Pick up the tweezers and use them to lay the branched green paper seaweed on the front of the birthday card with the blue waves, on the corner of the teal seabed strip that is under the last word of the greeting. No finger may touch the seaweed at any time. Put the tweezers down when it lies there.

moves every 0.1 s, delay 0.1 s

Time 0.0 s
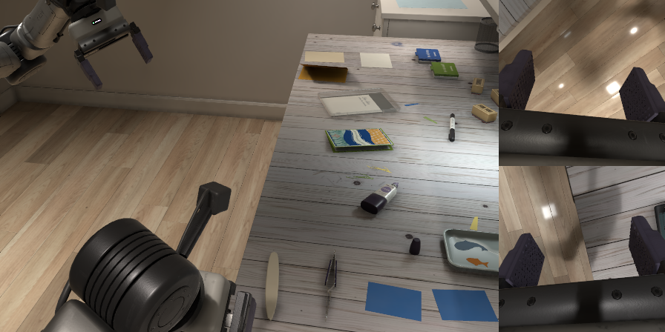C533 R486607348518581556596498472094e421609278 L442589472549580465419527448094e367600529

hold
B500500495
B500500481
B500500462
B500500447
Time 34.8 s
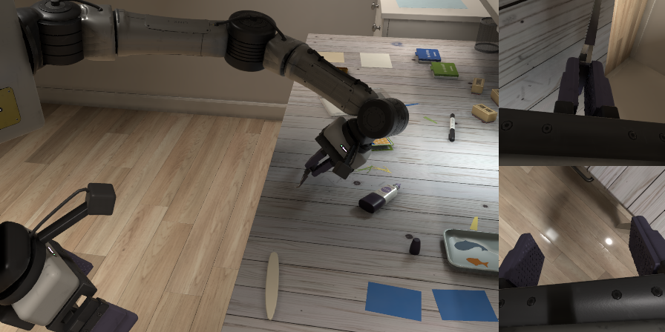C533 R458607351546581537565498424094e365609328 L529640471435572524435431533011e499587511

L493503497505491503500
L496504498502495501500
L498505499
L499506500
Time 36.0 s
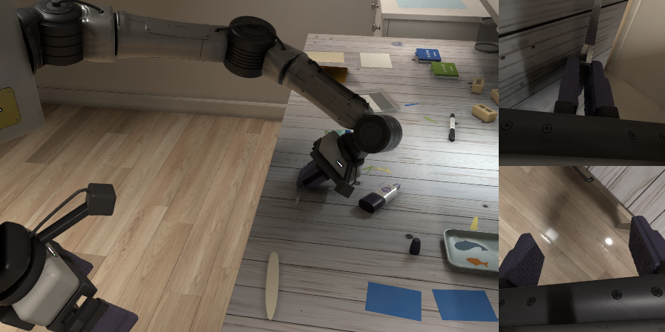C533 R458607351546581537565498424094e365609328 L526647469429568519434427518011e499590510

L500500500500500500505
hold
hold
L500499500
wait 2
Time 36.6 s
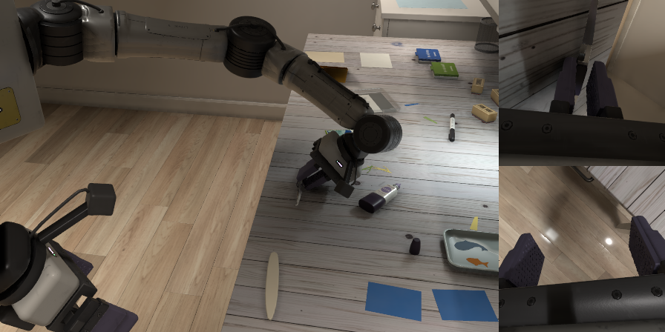C533 R458607351546581537565498424094e365609328 L526647469429568519434427518016e499590510

hold
hold
hold
L500499500
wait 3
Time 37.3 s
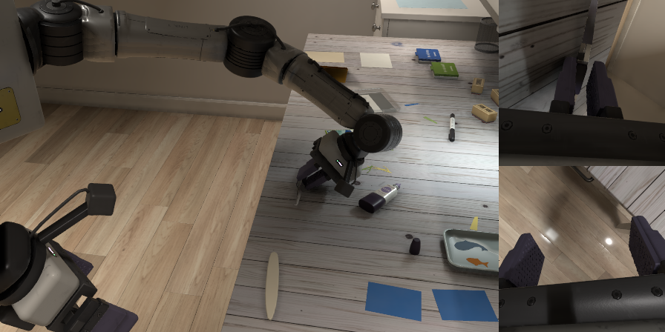C533 R458607351546581537565498424094e365609328 L526646469429568519434427518016e499590511

L503500500
L505499499
L507499498
L507498498
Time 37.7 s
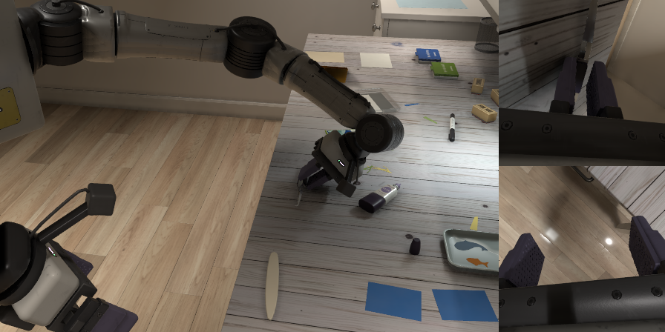C533 R458607351546581537565498424094e365609328 L527646469429568519434427518016e499590510

L507494498
L507487498e502491494
L508479497498500499500e503483497
L509474497496499498506e502478501
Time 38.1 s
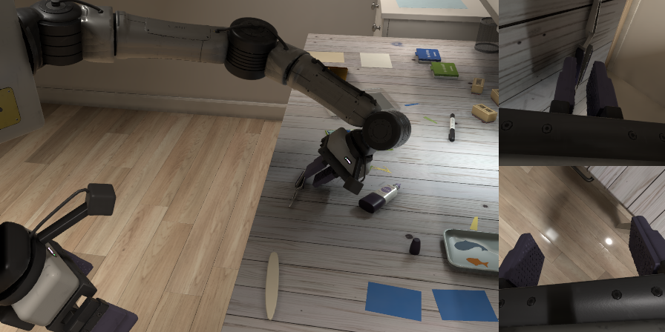C533 R458607351546581537565498424094e365609328 L530643468429568519434427518016e499589506

L505478498492497496500
L500485499488495494511
L496490500485494492500
L495489500484494492511
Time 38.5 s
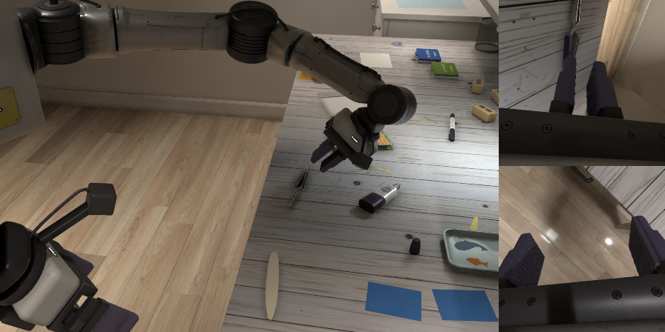C533 R458607350546581537565498424094e365609328 L532635467433574508429433523020e499582512

L496488499485494492500
L496488499485495492505
L496488499484495492500
L495488500484494492504
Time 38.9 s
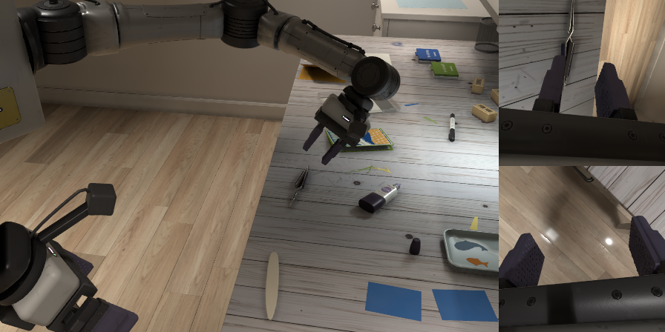C533 R458607351546581537565498424094e365609328 L530630467443581485420449531036e495580526

L496488500485494492500
L496488499485494492505
L496487499485495493500
L496487500485495493504
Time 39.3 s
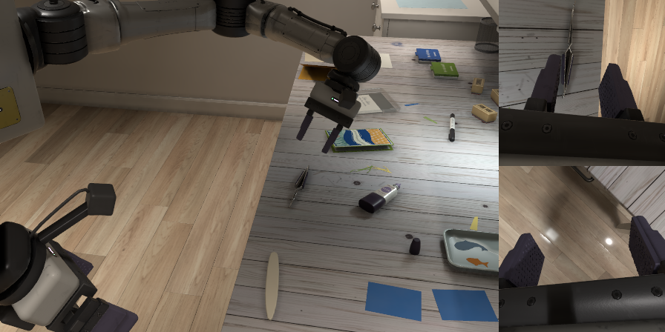C533 R458607351546581537565498424094e365609328 L528624467455581462412467533045e489578539

L496487500484494492500
L496487500484494492505
L496487500485495492500
L496487500486495493500
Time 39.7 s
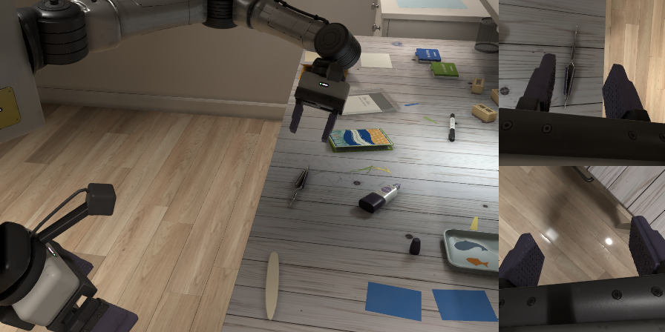C533 R458607351546581537565498424094e365609328 L526619467469574441406485531054e482577550

L497490500488496494500
L498492500491497495500
L499496500495498498500
L500498500498499500503
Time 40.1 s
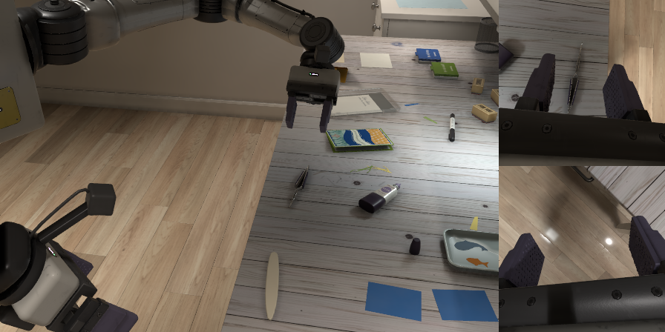C533 R458607351546581537565498424094e365609328 L525614467479565427404499527054e476575556

L500500499500500500500
hold
hold
hold
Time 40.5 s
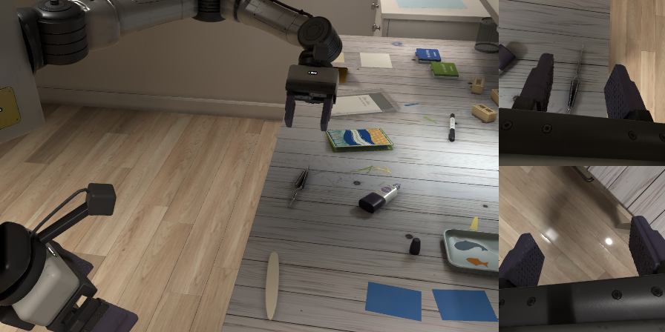C533 R458607351546581537565498424094e365609328 L525614466480564426403500526057e476575557

L499510499500501500494
L498522498500502500484
L496533496500503500500
L496539495500503500477
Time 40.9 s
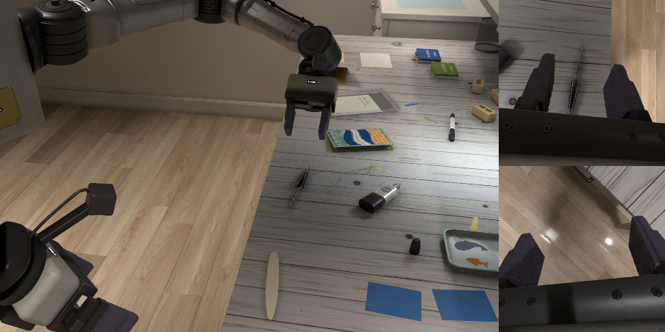C533 R458607351546581537565498424094e365609328 L524620466479564426404500528050e476576556

L497541496500503500500
L497538496500503500494
L497531498500503500500
L499524499
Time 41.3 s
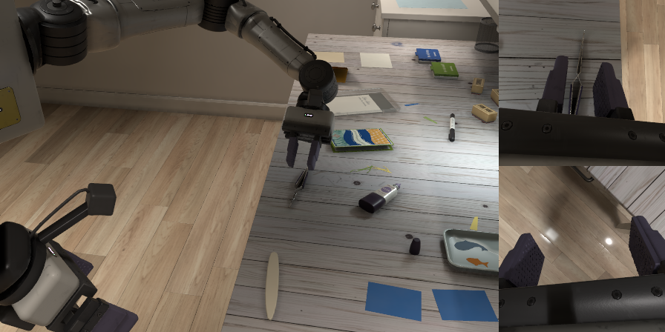C533 R458607351546581537565498424094e365609328 L523637464475564427405500533031e480579552

L499519500
L500515500
L500509500
L500503500
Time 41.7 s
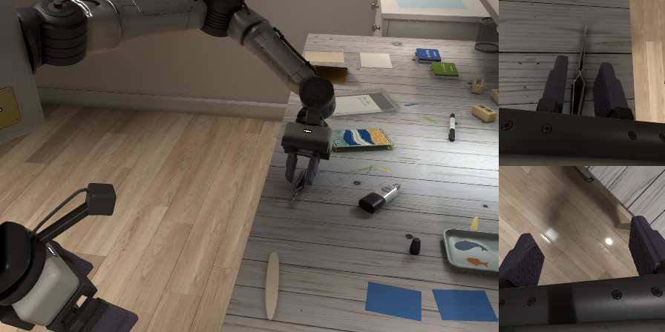C533 R458607351546581537565498424094e365609328 L523644464474564428406500533031e481581550

hold
hold
L500502500
L500504500
L500504500
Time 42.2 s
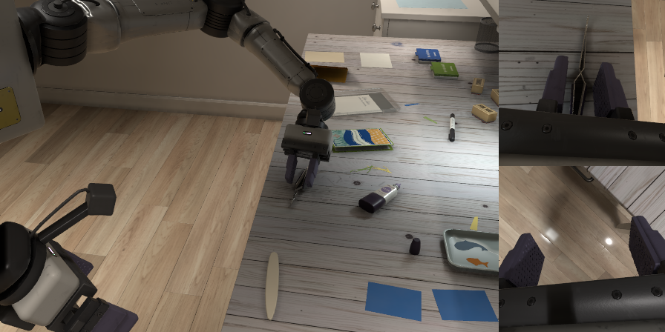C533 R458607351546581537565498424094e365609328 L523645464474564428406500533031e482581550

hold
L500501500
L500501500500500500481
hold
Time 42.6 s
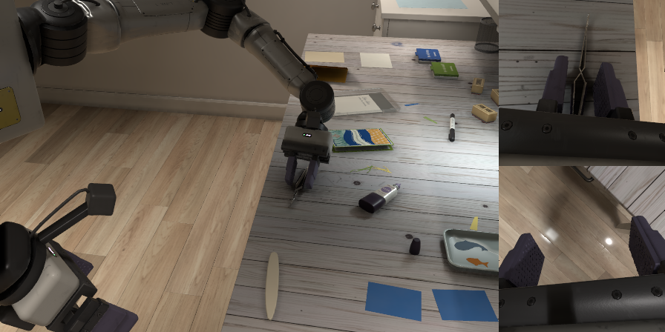C533 R458607351546581537565498424094e365609328 L522646464474564428406500533031e482581549

hold
hold
hold
hold
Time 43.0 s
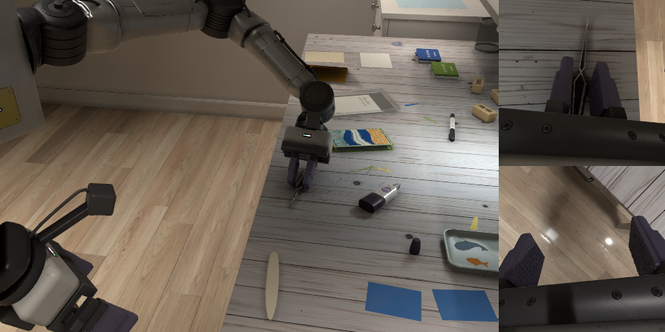C533 R458607351546581537565498424094e365609328 L522646464474564428406500533017e482581549

hold
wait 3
L501489501502500499500
L502478503504501498500
L506471508508503497500
